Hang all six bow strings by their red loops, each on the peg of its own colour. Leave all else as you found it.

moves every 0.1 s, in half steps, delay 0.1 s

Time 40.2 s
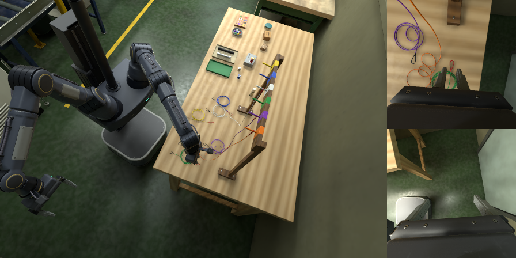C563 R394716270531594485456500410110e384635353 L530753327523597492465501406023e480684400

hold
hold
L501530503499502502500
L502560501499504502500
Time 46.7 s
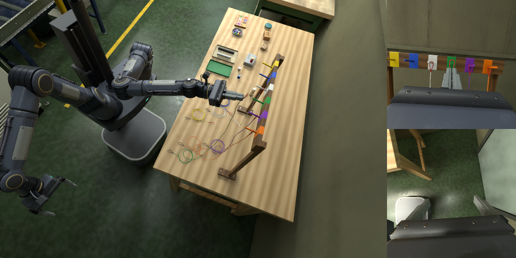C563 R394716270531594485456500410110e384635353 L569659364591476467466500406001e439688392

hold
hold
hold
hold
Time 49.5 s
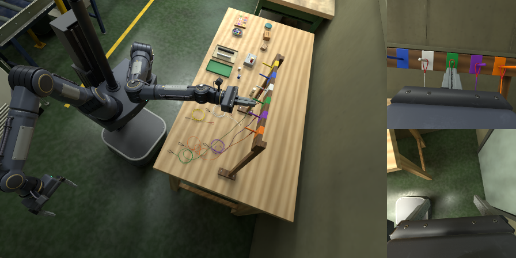C563 R394716270531594485456500410110e384635353 L582662359591476467466500406005e453692391

hold
hold
hold
hold
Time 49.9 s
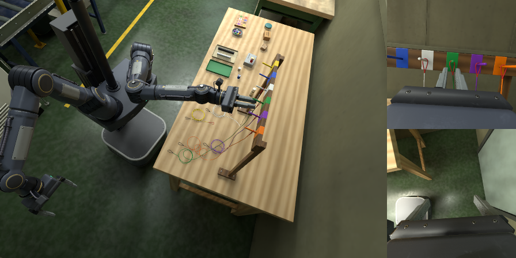C563 R394716270531594485456500410110e384635353 L582662359591476467466500406018e453692391

hold
hold
hold
L499498502
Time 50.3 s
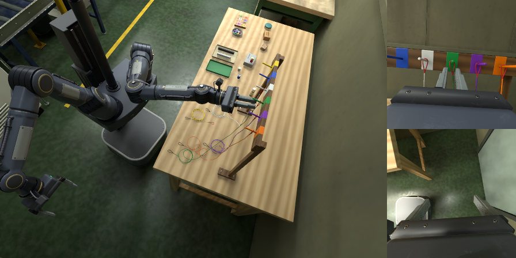C563 R394716270531594485456500410110e384635353 L582662359591476467466500406018e453692391

hold
hold
hold
hold
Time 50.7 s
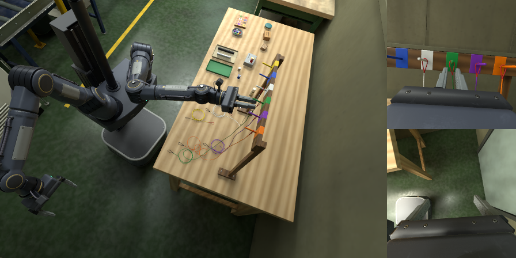C563 R394716270531594485456500410110e384635353 L582662359591476467466500406018e453692391

hold
L468500516499500502504
L442506530502500505500
L436524543507504512500e427452514
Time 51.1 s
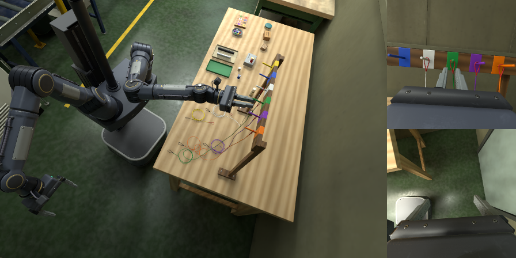C563 R394716270531594485456500410110e384635353 L576663362591477467466500406018e446690391

L456550550514506522500e442426528
L477566549518506528500e466406539
L488568543519506529500e489400548
L493570543520508532500e505400555
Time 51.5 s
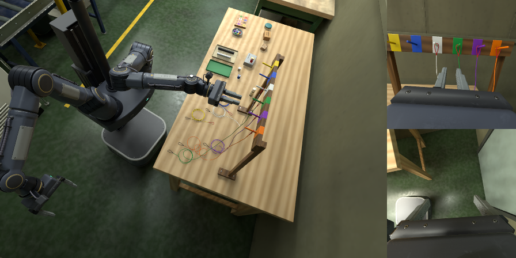C563 R394716270531594485456500410110e384635353 L570676372592499461461505408022e438672398

L494568541520508532500
L493568543519508531500
L496568542519508531500
L498568541520506532500
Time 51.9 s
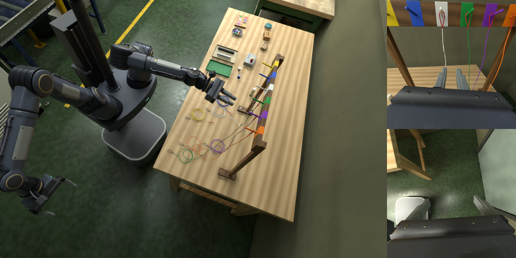C563 R393716270531594485456500410110e384635353 L568691380587525457454509412022e443653412

L501566540519506531500e566420591
L502556534515506525500e566440584
L504546529514506522500e569452588
L503546526514506522500e587454612
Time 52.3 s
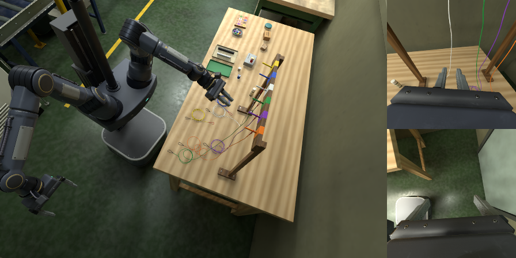C563 R394716270531594485456500410110e384635353 L569703386579545458449510415022e453642425

L506540520510504516500e600464625
L505526518506502510500e597482623
L502516514506504510500
L497516512506504510500
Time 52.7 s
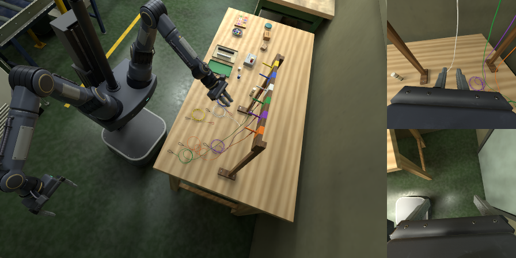C563 R394716270531594485456500410110e384635353 L571710391572557460446510417022e477635456

L499518511506504510500
L498522508506504510500
L505530518508504515500
L510550525514506522500
